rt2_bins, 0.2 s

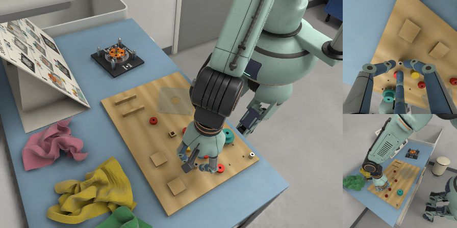R 490 269 48, 0 0 -100, 0 -100 0, 22, tips 0 -19 146, 16 9 146, -17 10 147. Base. Camera 739 479 606, -38 -52 -77, -85 53 6

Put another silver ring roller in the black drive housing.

0 128 127 120 128 128 128 216 128 128 128 128 128 128 128 128 128 128 128 128
